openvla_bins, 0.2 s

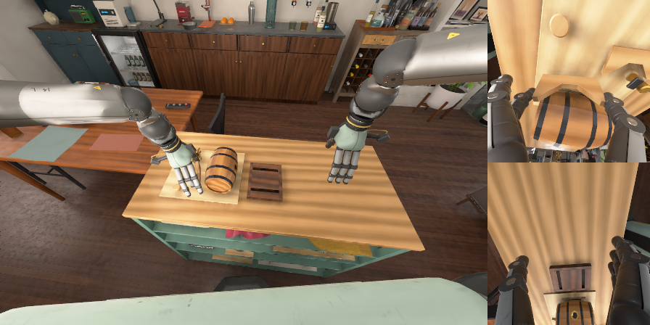R 296 -7 565, 0 64 77, -11 77 -63, 126, tips 0 -75 145, 23 74 147, 0 74 147, -23 74 147. L -179 35 642, 26 59 77, -14 -76 63, 104, tips 0 63 146, 23 -89 139, 0 -59 147, -23 -92 138. Base. Camera 606, 0 -64 -77

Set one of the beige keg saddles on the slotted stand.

128 128 128 128 128 128 255 128 128 128 128 128 128 128 128 128 128 128 128 126 125 111 128 128 128 181 128 128 128 128 131 130 128 129 128 128 131 130 128 128 128
